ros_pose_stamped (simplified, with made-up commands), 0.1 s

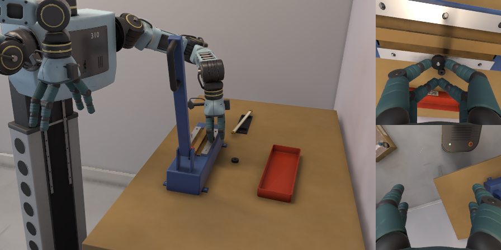R 329 -262 305, 0 0 -100, 0 100 0, 112, tips 19 -66 131, 19 66 131, -19 66 131, -19 -66 131. L 432 262 97, 11 5 -99, -44 90 0, 19, tips 18 17 131, 19 -18 131, -19 -6 127, -19 6 127. Base. Camera 1034 -813 640, -51 77 -38, 82 57 3
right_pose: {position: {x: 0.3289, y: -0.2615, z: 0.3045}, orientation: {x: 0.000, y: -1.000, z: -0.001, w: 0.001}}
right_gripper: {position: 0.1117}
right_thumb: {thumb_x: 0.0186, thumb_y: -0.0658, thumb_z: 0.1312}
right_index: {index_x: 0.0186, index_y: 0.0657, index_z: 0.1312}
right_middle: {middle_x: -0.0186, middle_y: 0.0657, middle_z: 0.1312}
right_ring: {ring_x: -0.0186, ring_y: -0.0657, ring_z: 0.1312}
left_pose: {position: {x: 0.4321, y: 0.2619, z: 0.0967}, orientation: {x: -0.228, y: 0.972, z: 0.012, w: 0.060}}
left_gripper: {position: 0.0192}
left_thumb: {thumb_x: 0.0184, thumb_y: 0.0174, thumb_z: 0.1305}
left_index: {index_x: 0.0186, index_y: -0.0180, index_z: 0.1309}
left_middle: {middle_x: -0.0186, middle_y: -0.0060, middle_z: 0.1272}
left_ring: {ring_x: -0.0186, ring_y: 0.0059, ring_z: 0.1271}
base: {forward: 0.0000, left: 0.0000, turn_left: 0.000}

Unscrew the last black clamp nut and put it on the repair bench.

right_pose: {position: {x: 0.3291, y: -0.2617, z: 0.3044}, orientation: {x: 0.000, y: -1.000, z: 0.000, w: 0.001}}
left_pose: {position: {x: 0.4320, y: 0.2617, z: 0.0972}, orientation: {x: -0.227, y: 0.972, z: 0.012, w: 0.059}}
left_gripper: {position: 0.0042}
left_thumb: {thumb_x: 0.0184, thumb_y: 0.0084, thumb_z: 0.1286}
left_index: {index_x: 0.0186, index_y: -0.0030, index_z: 0.1259}
left_middle: {middle_x: -0.0186, middle_y: -0.0010, middle_z: 0.1252}
left_ring: {ring_x: -0.0186, ring_y: 0.0009, ring_z: 0.1251}
